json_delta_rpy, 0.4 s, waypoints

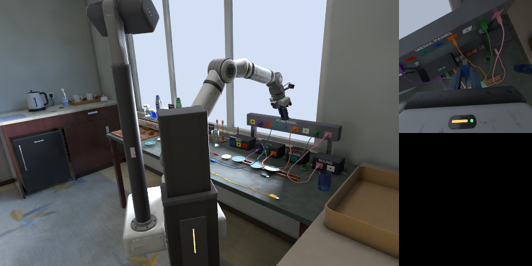R 355 -631 272, 7 -37 -93, -98 -18 0, 19. Base. Camera -815 88 615, 93 -19 -30, -22 -97 -6

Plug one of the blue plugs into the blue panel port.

{"arm": {"position": {"x": 70.2, "y": -25.7, "z": -43.3}, "rotation": {"roll": -0.2, "pitch": 0.1, "yaw": 14.9}, "grip": 0.08}, "base": {"forward": -0.5, "left": 0.0, "turn_left": 0.0}}
